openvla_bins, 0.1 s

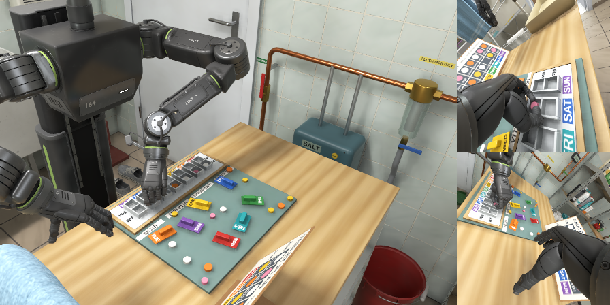R -283 151 706, -5 82 57, 92 -18 35, 81, tips 13 -10 103, 18 89 104, 3 90 105, -11 90 102, -24 88 86. L -206 128 979, -5 82 56, -1 -56 83, 5, tips 14 -26 91, 15 -49 92, 6 -37 57, -8 -35 51, -18 -33 46. Base. Camera 699, 5 -82 -57

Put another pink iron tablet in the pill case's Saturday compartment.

128 128 128 128 128 128 255 128 128 128 128 128 128 128 128 128 128 128 128 128 128 128 128 128 128 128 128 128 0 128 128 128 128 128 128 128 128 128 128 128 128 128 128 128 128 128 128
